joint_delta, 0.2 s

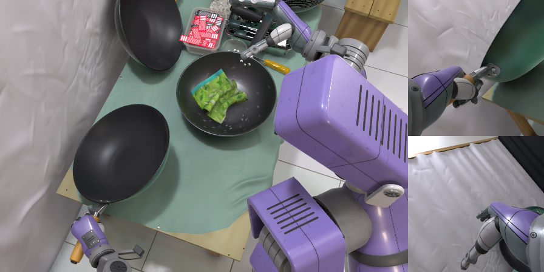R joints 99 -11 -23 130 13 -82 81, 566 102 912, 30 95 -12, 91 -24 33, 96, tips 15 -12 123, 21 106 124, 4 106 125, -13 107 122. L joints 24 30 43 91 88 -28 -53, 498 578 419, 59 13 -80, -77 -20 -60, 0, tips 42 -77 90, 19 -30 95, 6 -29 72, -8 -30 71. Torso joints 6. Camera 86 409 1561, 40 -19 -90, -42 -91 0

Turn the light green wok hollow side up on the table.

R500500500501500499500500 L517471509483546493418500t498488486i500501499m500500500r500501500
